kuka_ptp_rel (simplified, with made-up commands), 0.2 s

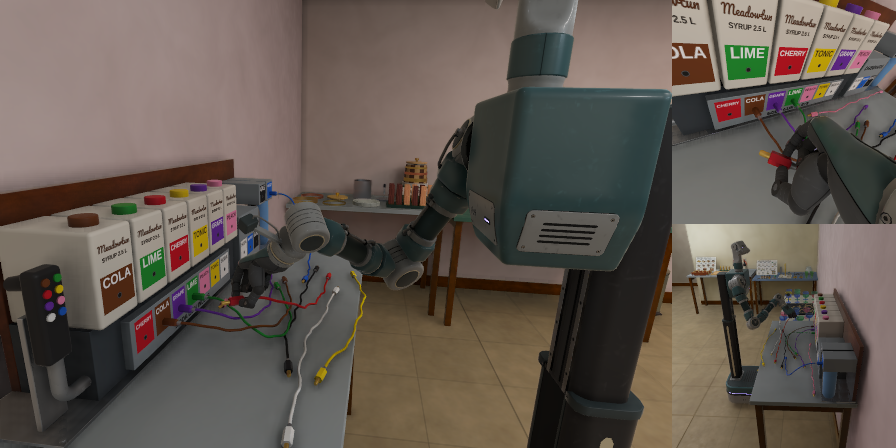R joints 23 23 -40 119 -6 -100 94, 520 -76 957, 30 25 -92, 67 -74 1, 4, tips 17 33 107, 18 58 108, 6 45 63, -10 43 56, -22 42 51. Torso joints 781. Base. Camera 264 568 1290, 10 -97 -23, -99 -11 3

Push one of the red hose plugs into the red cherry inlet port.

PTP_REL {A1 -0.05, A2 0.06, A3 0.03, A4 0.08, A5 0.02, A6 0.01, A7 0.01}
GRIP(0.0)
SET_base({forward -0.5, left 28.2, turn_left 0.02})
